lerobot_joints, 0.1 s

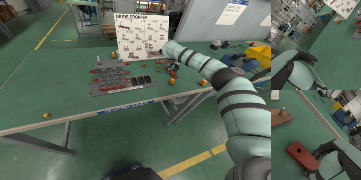R joints 89 65 -69 63 98 -121 148, 654 -463 13, 0 0 -100, 0 -100 0, 27, tips 13 20 104, 20 59 105, 5 59 105. L joints 143 107 -84 103 141 -107 52, 469 371 321, 0 0 -100, -98 21 0, 72, tips 12 3 105, 21 -82 105, 5 -82 105. Torso joints 120. Base. Camera 235 -27 397, 60 -26 -76, -29 -95 9
{"right_j1.pos": 89.5, "right_j2.pos": 65.1, "right_j3.pos": -69.1, "right_j4.pos": 63.4, "right_j5.pos": 97.8, "right_j6.pos": -120.6, "right_j7.pos": 147.8, "right_grip.pos": 33, "right_thumb_x.pos": 12.8, "right_thumb_y.pos": 19.5, "right_thumb_z.pos": 104.1, "right_index_x.pos": 20.4, "right_index_y.pos": 58.6, "right_index_z.pos": 105.2, "right_middle_x.pos": 5.2, "right_middle_y.pos": 59.0, "right_middle_z.pos": 104.9, "left_j1.pos": 143.1, "left_j2.pos": 107.4, "left_j3.pos": -83.6, "left_j4.pos": 103.2, "left_j5.pos": 141.4, "left_j6.pos": -107.4, "left_j7.pos": 52.3, "left_grip.pos": 90, "left_thumb_x.pos": 12.5, "left_thumb_y.pos": 3.1, "left_thumb_z.pos": 104.5, "left_index_x.pos": 20.5, "left_index_y.pos": -82.1, "left_index_z.pos": 105.4, "left_middle_x.pos": 5.0, "left_middle_y.pos": -82.0, "left_middle_z.pos": 105.5, "t1.pos": 120.1, "forward.pos": 0.0, "left.pos": 0.0, "turn_left.pos": 0.0}

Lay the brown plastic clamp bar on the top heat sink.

{"right_j1.pos": 90.4, "right_j2.pos": 65.3, "right_j3.pos": -69.0, "right_j4.pos": 63.3, "right_j5.pos": 98.7, "right_j6.pos": -121.9, "right_j7.pos": 148.0, "right_grip.pos": 15, "right_thumb_x.pos": 14.6, "right_thumb_y.pos": 38.9, "right_thumb_z.pos": 98.4, "right_index_x.pos": 19.2, "right_index_y.pos": 47.4, "right_index_z.pos": 102.4, "right_middle_x.pos": 4.6, "right_middle_y.pos": 49.0, "right_middle_z.pos": 101.9, "left_j1.pos": 143.1, "left_j2.pos": 107.5, "left_j3.pos": -83.6, "left_j4.pos": 103.2, "left_j5.pos": 141.4, "left_j6.pos": -107.4, "left_j7.pos": 52.2, "left_grip.pos": 90, "left_thumb_x.pos": 12.4, "left_thumb_y.pos": 3.5, "left_thumb_z.pos": 104.5, "left_index_x.pos": 20.5, "left_index_y.pos": -82.9, "left_index_z.pos": 105.4, "left_middle_x.pos": 5.5, "left_middle_y.pos": -82.1, "left_middle_z.pos": 105.4, "t1.pos": 120.1, "forward.pos": -0.1, "left.pos": 0.0, "turn_left.pos": 0.0}
